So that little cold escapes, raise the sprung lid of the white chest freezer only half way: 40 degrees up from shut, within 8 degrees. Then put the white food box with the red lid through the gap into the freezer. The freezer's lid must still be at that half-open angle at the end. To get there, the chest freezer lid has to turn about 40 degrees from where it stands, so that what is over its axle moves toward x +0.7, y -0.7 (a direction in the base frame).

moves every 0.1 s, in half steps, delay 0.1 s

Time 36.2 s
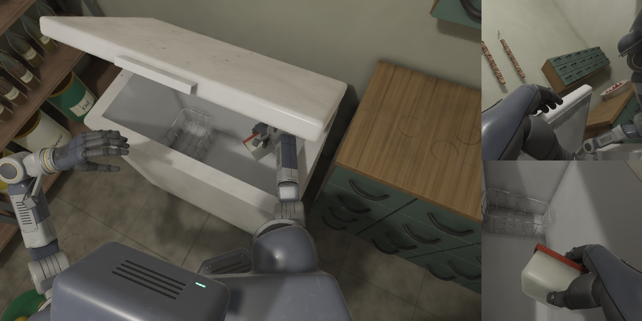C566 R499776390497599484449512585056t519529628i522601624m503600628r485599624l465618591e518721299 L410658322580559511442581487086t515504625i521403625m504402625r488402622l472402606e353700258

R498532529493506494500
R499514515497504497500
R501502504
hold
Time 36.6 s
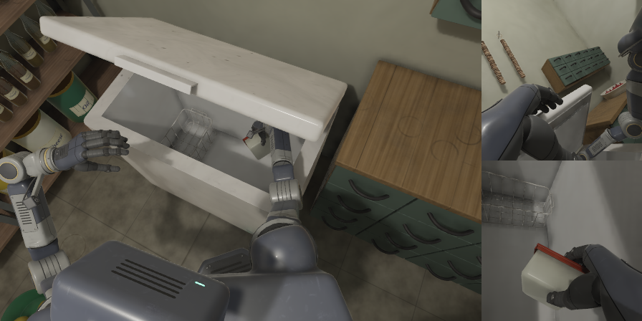C566 R498785396502597477453522585056t519529628i522601624m503600628r485599624l465618591e515713311 L410658322580559511442581487086t515504625i521403625m504402625r488402622l472402606e353700258

hold
hold
R500496500
R497496499
R492492501500502500500e506494504
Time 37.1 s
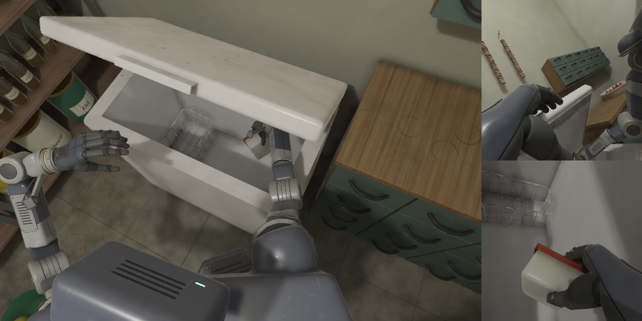C566 R498785397502597477453521586056t519529628i522601624m503600628r485599624l465618591e515713311 L410658321580559511443581487086t515504625i521403625m504402625r488402622l472402606e353700258

R487490500500504500500e507494506
R482488504500506500500e503492508
R476486505498508501500e502492510
R470484505497510499500e502490512
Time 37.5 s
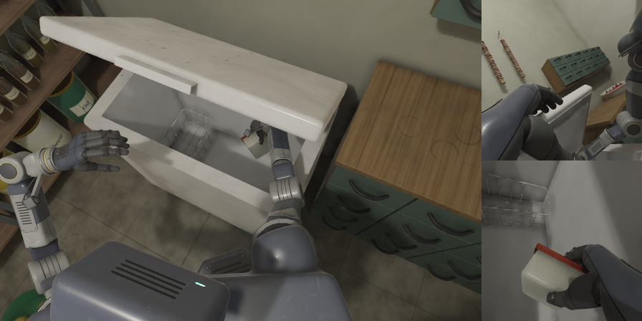C566 R495784397502597477455522587056t519529628i522601624m503600628r485599624l465618591e516712312 L410658321580559511442581487086t515504625i521403625m504402625r488402622l472402606e353700258

R463482503497512499500e502488512
R458484501498514501500e502486512
R454486498498516501500e500486513
R451488494498516501500t499519495e503486514
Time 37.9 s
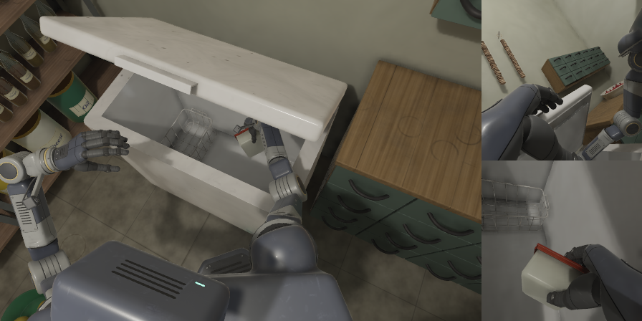C566 R486781398500597474465524590056t519529628i522601624m503600628r485599624l465618591e517709314 L410658321580559511443581487086t515504625i521403625m504402625r488402622l472402606e353700258

R447490490496516499500e502484516
R448496485496518499500e501482519
R446500479496520499500t499519496i500494501e498480518
R451504476496522499500e498478518
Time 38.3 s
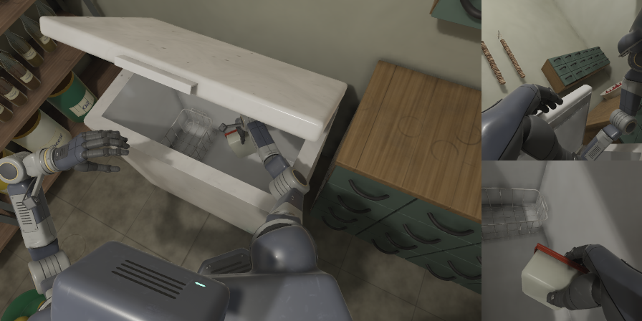C566 R476780396497596472475526593056t519529627i522601624m503601628r485599624l465618591e518707317 L410658321580559511442581487086t515504625i521403625m504402625r488402622l472402606e353700258

R455510470496522499500e499478520
R462516465494524500500e498478518
R468520460493524498500e496478518
R476524458494524496500e494478519
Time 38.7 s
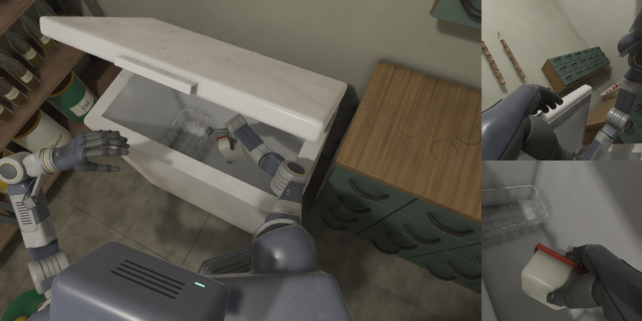C566 R467783390493595469491530595056t519529628i521601624m503601628r485599624l465618591e518703320 L410658321580559511443581487086t515504625i521403625m504402625r488402622l472402606e353700258

R487528458496524495500e494478517
R498530458496526495500e493478515
R506530459495526493500e492480514
R513530461495524493500e492482514
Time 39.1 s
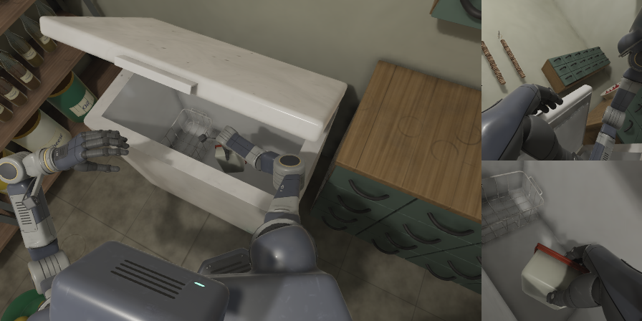C566 R463790381491594467513534593056t519529628i521601624m503601628r485599624l465618591e517697325 L410658321580559511443581487086t515504625i521403625m504402625r488402622l472402606e353700258

R519530463497524492500e491482512
R524528468499524492500r501495500e491484510
R528524471500522494500e491484512
R529520474500518494500e493484509
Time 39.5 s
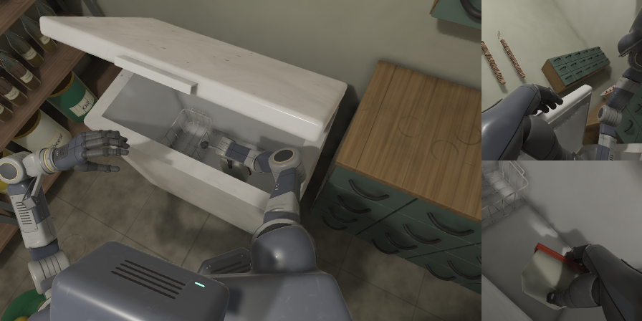C566 R467796374490594468529534590056t519529628i521601624m503601628r486599624l465618591e517695327 L410658321580559511443581487086t515504625i521403625m504402625r488402622l472402606e353700258

R530516478502516493500e491488510
R528514483502514493500e492490507
R523510487501512496500e493494505
R517506489501508496500e494496502
